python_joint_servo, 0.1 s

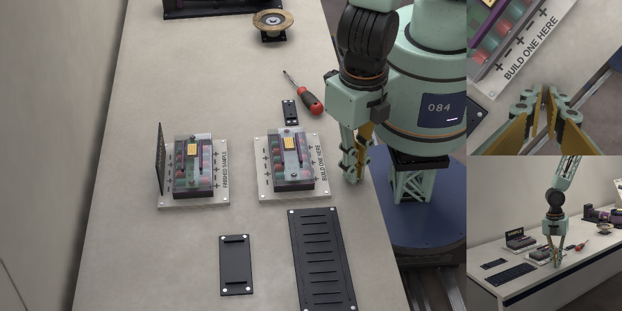R joints 34 27 129 0 24 -67, 500 -321 23, 0 0 -100, -54 84 0, 8. Torso joints 39. Camera 1418 -556 933, -74 -1 -68, 4 100 -6
arm.servo_j([0.599, 0.477, 2.249, 0.000, 0.415, -1.169])
arm.gripper.move(0.008)
torso.move(0.039)

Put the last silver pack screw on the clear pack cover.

arm.servo_j([0.599, 0.463, 2.246, 0.000, 0.432, -1.169])
arm.gripper.move(0.000)
